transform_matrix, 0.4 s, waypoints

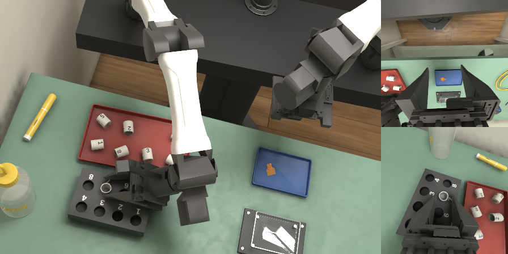R 529 -273 57, 8 -69 -72, -99 -16 5, 37. L 273 84 118, 5 3 -100, -3 100 3, 75. Camera 893 -194 1120, -45 6 -89, -15 98 14
right matrix: 0.146 -0.986 0.075 0.529 -0.707 -0.157 -0.689 -0.273 0.692 0.047 -0.720 0.057; gripper: 0.037
left matrix: -0.998 -0.030 0.047 0.273 -0.029 0.999 0.031 0.084 -0.048 0.029 -0.998 0.118; gripper: 0.075

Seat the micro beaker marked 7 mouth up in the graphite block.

right matrix: 0.160 -0.984 0.084 0.528 -0.706 -0.173 -0.686 -0.273 0.689 0.051 -0.723 0.076
left matrix: -0.998 -0.030 0.047 0.273 -0.029 0.999 0.031 0.083 -0.048 0.029 -0.998 0.118
